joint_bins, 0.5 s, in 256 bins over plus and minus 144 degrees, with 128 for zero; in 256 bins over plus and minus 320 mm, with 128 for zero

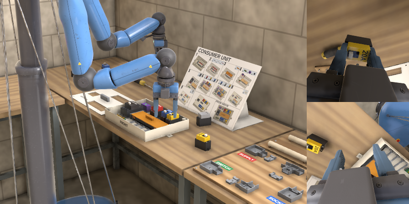R joints 10 0 113 0 -113 91, 417 -275 142, 0 0 -100, -98 19 0, 62. L joints 31 16 93 0 -108 -33, 468 449 147, 1 1 -100, -3 -100 -1, 43. Torso joints 775. Base. Camera 196 -2024 850, 9 93 -35, 100 -10 0

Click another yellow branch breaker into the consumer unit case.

128 128 128 128 128 128 168 112 120 139 128 125 178 91 128 128 128 128
